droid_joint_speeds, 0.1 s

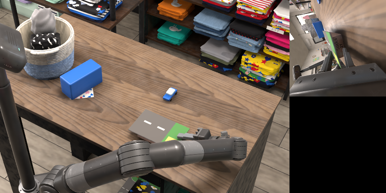R joints 40 42 47 86 23 108 -36, 525 41 40, -66 65 -37, 26 -26 -93, 34. Camera 96 -1076 1430, 17 69 -70, 97 -23 1

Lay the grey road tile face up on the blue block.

[0.02, -0.10, 0.03, 0.17, 0.06, -0.09, -0.02, 0.69]
